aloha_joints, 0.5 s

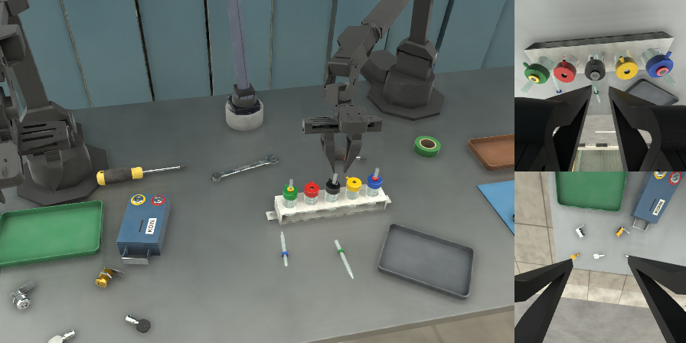R joints 2 -5 89 -3 95 1, 397 -472 1081, 2 -6 -100, 0 100 -6, 66. L joints 58 18 89 -18 56 48, 371 78 937, 38 -11 -92, 30 95 1, 20. Camera 961 -322 1567, -69 26 -68, 35 94 1
[1.008, 0.320, 1.554, -0.322, 0.980, 0.841, 0.30, 0.027, -0.083, 1.545, -0.058, 1.659, 0.017, 1.00]

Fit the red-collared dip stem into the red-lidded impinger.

[0.878, 0.140, 1.768, -0.298, 0.890, 0.723, 0.35, 0.027, -0.083, 1.546, -0.058, 1.659, 0.017, 1.00]
